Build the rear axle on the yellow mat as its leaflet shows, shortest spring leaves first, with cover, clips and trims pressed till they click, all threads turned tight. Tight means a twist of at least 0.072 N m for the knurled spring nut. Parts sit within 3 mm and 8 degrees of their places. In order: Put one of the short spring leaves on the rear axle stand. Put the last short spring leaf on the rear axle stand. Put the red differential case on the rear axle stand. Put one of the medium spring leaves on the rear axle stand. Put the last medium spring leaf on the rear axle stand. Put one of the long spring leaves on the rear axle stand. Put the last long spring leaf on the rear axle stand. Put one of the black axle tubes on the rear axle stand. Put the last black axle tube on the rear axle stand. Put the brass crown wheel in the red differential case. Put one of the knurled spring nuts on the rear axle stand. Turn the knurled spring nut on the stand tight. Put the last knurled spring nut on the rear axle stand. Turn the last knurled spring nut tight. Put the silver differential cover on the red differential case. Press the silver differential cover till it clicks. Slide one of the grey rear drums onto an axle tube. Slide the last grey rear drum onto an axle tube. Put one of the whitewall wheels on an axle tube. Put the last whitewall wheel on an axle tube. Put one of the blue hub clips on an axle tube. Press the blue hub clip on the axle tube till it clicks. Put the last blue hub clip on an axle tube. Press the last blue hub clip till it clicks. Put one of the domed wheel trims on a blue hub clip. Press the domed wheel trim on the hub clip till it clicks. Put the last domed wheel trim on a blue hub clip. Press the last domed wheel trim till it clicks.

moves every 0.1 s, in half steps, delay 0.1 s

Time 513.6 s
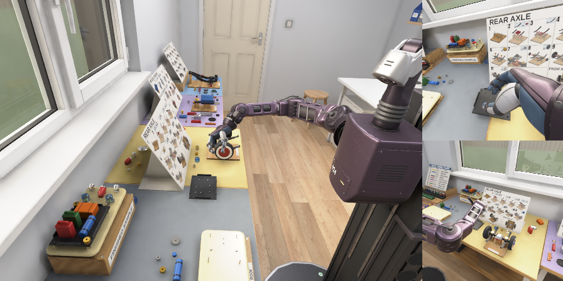C529 R510637466503567426402517511026t512520605i520558605m505559605r492534556l482533550e598604509

B499554500
B499549500
B500543500
B500535500
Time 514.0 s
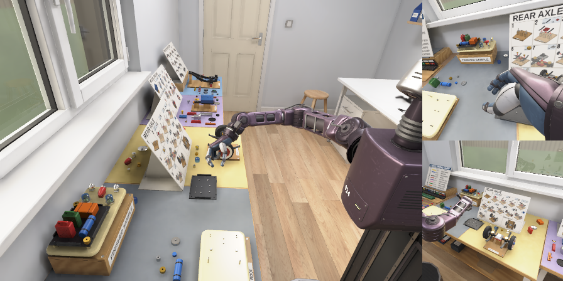C529 R510637445503567426402517511026t512520605i520558605m505559605r492534556l482533550e597604487

B500528500
B500520500
B500511500
hold
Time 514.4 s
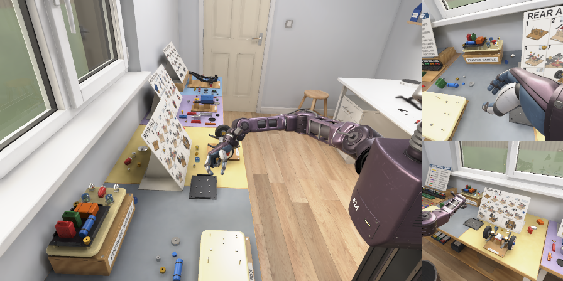C529 R509637435503567426402517511026t512520605i520558605m505559605r492534556l482533550e597604478

hold
hold
hold
hold
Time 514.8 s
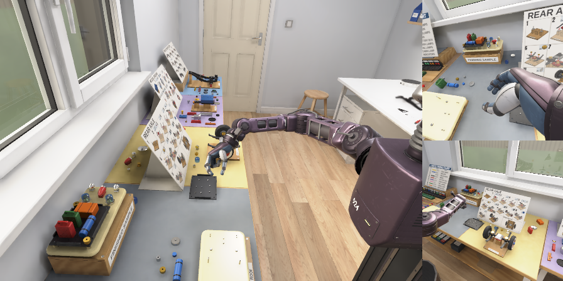C529 R509637436503567426402517511026t512520605i520558605m505559605r492534556l482533550e597604478

hold
hold
R487508490506492507500
R471518477515484515500
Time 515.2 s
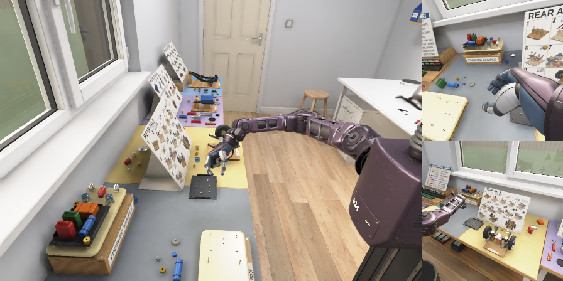C529 R508637435504568427402515509026t512520605i520558605m505559605r492534556l482533550e596606478

R452530458526478520500
R442538443537474520500
R436542425544472519500
R434544414547474517500
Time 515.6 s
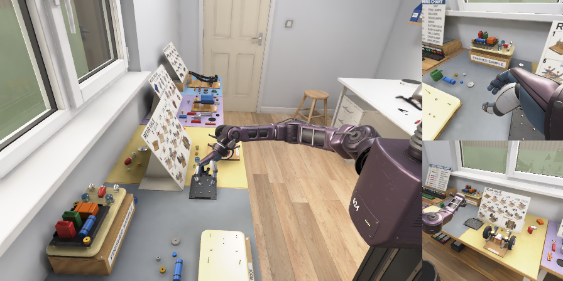C529 R497646425505584447400502493026t512520605i520558605m505559605r492534556l482533550e581615470

R438542409546476515500
R443540404544478514500
R446538401542478513500
R447538400539478510500
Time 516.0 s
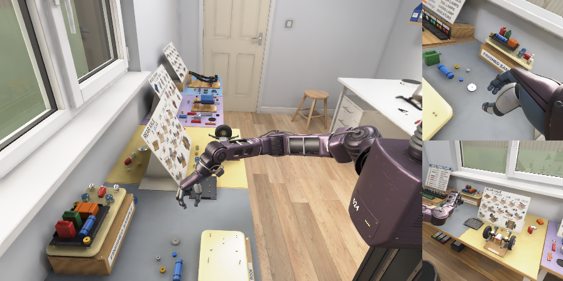C529 R484655406503597477403497475026t512520605i520558605m505559605r492534556l482533550e564620454

R453536406534482508500
R462532415527484507500
R473522435519488506500
R483514454514492504500
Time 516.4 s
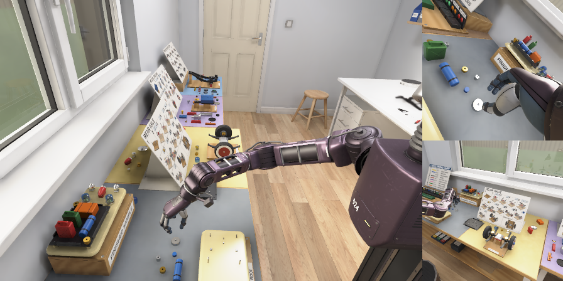C529 R475662389501600497407500463026t512520605i520558605m505559605r492534556l482533550e552621438

R493506475
R499502491502498501500
hold
hold
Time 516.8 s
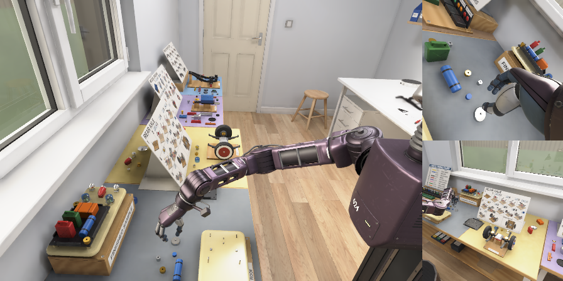C529 R474663387500600500408500461026t512520605i520558605m505559605r492534556l482533550e550621435

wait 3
R503498499
hold
hold
R508518482
R514536467
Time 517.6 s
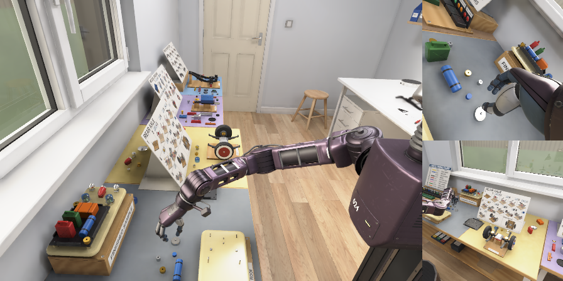C529 R474664385500600500408500461026t512520605i520558605m505559605r492534556l482533550e550622434

R516544468502500501500e504518484
R512544477
R505540487
R502536494
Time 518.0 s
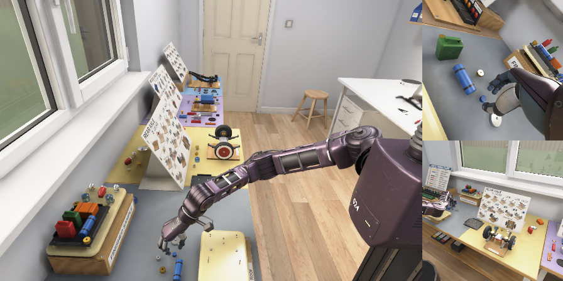C529 R476674380500600500408500461026t512520605i520558605m505559605r492534556l482533550e551626430

R503522499
hold
hold
Rt501506500i500495500m500496500
R501500498
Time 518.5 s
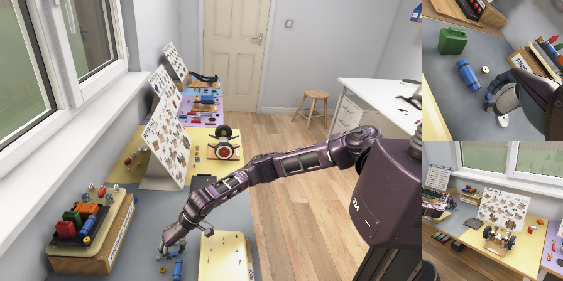C529 R476676380500600500408500461025t512521604i520558605m505558605r492534556l482533550e552627430

Ri500495500m500496500
Rt500506500i500495500m500495500
Rt500505500i500495500
Rt500506500i500495500m500495500
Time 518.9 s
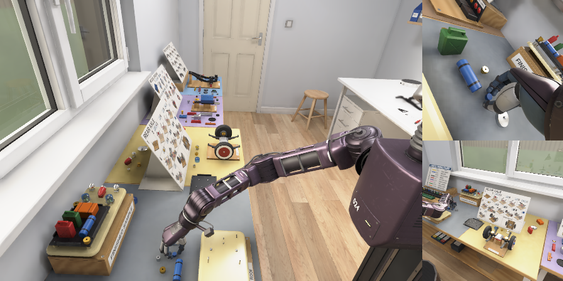C529 R476676380500600500408500461014t513525605i520552605m505553605r492534556l482533550e552627430

Rt500507499i500495500m500495500
Rt500507499i500495500m500495500
Rt500503499i500497500m500499500
Rt501508498i499498499m500498499r500500499
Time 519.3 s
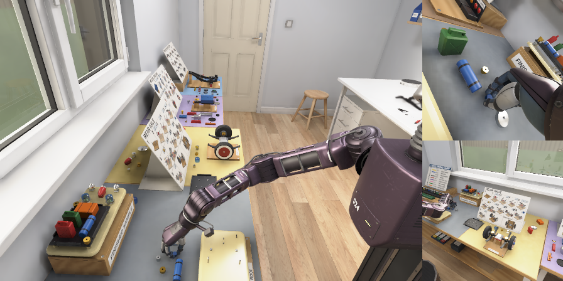C529 R476676380500600500408500461008t512527605i520547606m505549606r492534556l482533550e551627430

Rt501511497i499497498m500497498r500500497l501500498
hold
Rt501511497i499496499m500495498
Rr500500498l500500498
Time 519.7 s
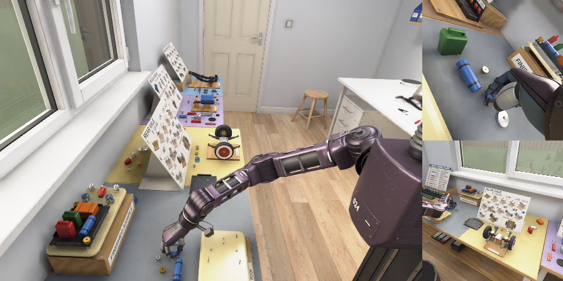C529 R476676380500600500408500461007t513528605i520547605m506549605r492534553l482533548e552627430

hold
R501500498
R501496498i499495498r500500498l500500498
R501488498
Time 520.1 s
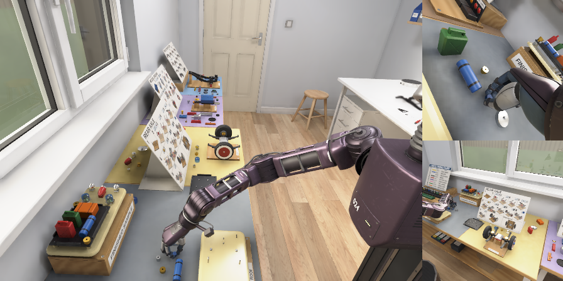C529 R476676380500600500408500461007t513528605i520547606m506549606r492534552l482533547e551627430

R501480498
R501476498m499495498r500501498l500501499
R503472499
R503468499
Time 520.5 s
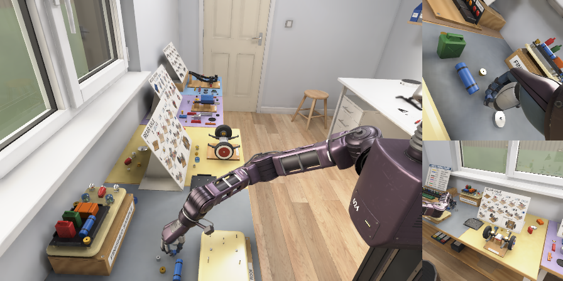C529 R476672380500600500408500461007t513529605i520547606m505549606r492535549l482534545e551625431

R501464498
R501466498
R501476498
hold
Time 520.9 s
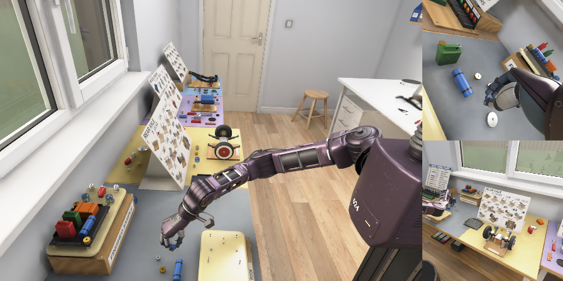C529 R476666380500600500408500461006t513529605i520547605m505549606r492535549l482534545e550623432

hold
hold
R503496499
R503484499e498482504
R501466498e499466502
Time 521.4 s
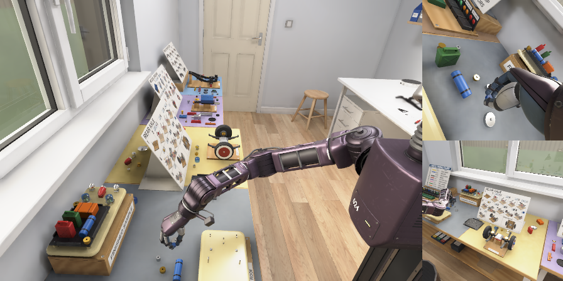C529 R476664381500600500408500461006t513529605i520547605m505549606r492535549l482534545e550621433

R502452496e499456502
R503450497e499456502
R503454499e499458502
R500458500e500460500
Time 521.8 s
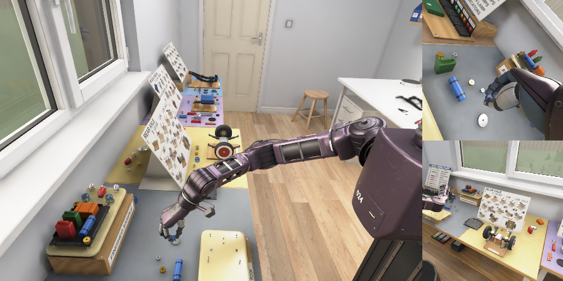C529 R476654380500600500408500461006t513529605i520547605m505549606r492535549l482534545e550612433

R501462498e500462500
R502462496e502462501
R503462499e502462501
R503472499e503466499
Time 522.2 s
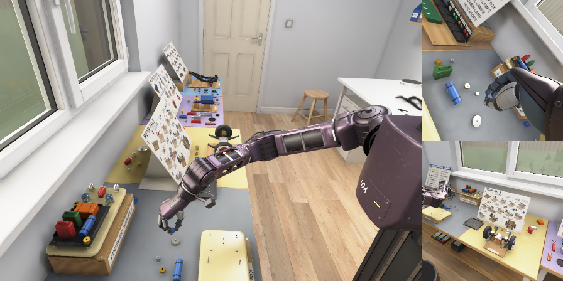C529 R476646380500600500408500461006t513529605i520547605m505549606r492535549l482534545e550604433

Re503480499
hold
hold
hold
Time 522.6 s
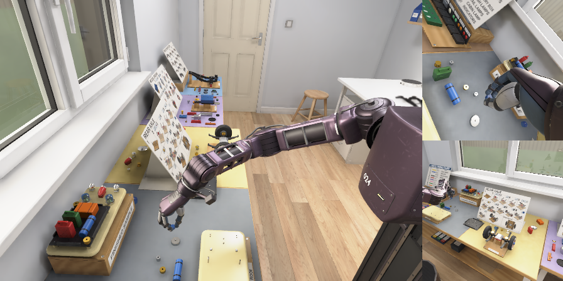C529 R476645381500600500408500461006t513529605i520547605m505549606r492535549l482534545e550602433

hold
R510496522506498500500t499510497i499496499r500501499l500500499
R519496549514494502500
R527498581523492501500
R534500599529490499500
